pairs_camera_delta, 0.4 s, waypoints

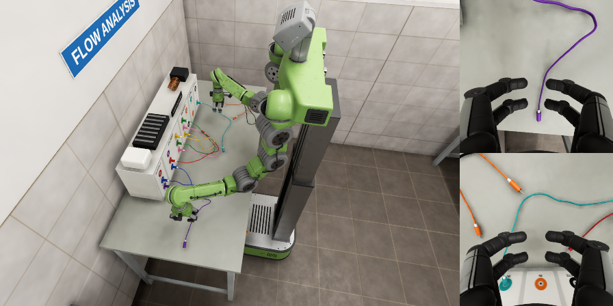R -73 -291 1735, 0 63 77, -16 76 -63, 26, tips 18 -21 131, 18 21 131, -18 21 130, -18 -21 130. L -220 318 1301, 0 56 83, 100 8 -5, 25, tips 18 21 131, 18 -21 131, -18 -21 131, -18 21 131. Base. Camera 1284, 0 -63 -78

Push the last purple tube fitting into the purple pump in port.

R: position x=+0 y=+0 z=+0 grip=+1 thumb thumb_x=+0 thumb_y=+0 thumb_z=+0 index index_x=+0 index_y=+1 index_z=+0 middle middle_x=+0 middle_y=+0 middle_z=+1 ring ring_x=+0 ring_y=+0 ring_z=+0 | L: position x=-3 y=+97 z=-75 rotation rx=-4.7 ry=+1.9 rz=+3.1 grip=+1 thumb thumb_x=+0 thumb_y=+1 thumb_z=+1 index index_x=+0 index_y=+0 index_z=+0 middle middle_x=+0 middle_y=+0 middle_z=+0 ring ring_x=+0 ring_y=+0 ring_z=+0 | base forward=+0 left=+0 turn_left=+0.0
